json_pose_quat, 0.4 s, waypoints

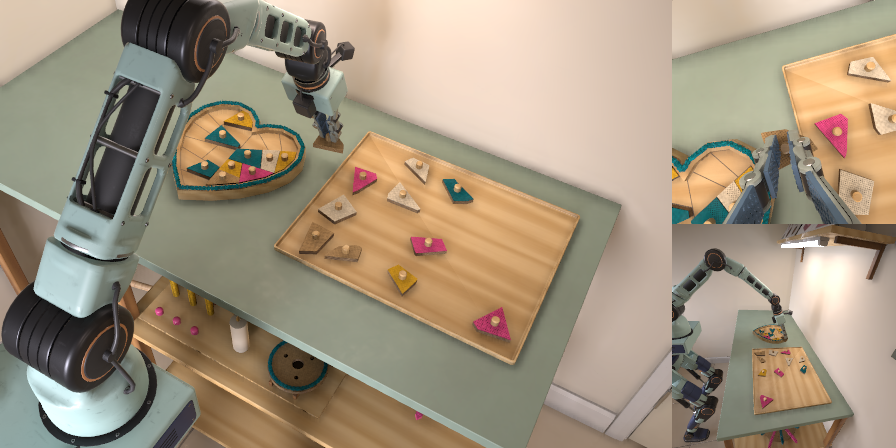R 686 31 106, 37 -1 -93, 0 -100 1, 13. Base. Camera -189 -450 974, 58 30 -75, 50 -87 4
{"arm": {"position": [0.686, 0.031, 0.106], "rotation": [0.003, 0.982, 0.001, 0.188], "gripper": 0.013}, "base": [0.000, 0.000, 0.000]}

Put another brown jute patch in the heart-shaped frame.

{"arm": {"position": [0.684, 0.157, 0.106], "rotation": [-0.048, 0.951, 0.247, 0.181], "gripper": 0.000}}
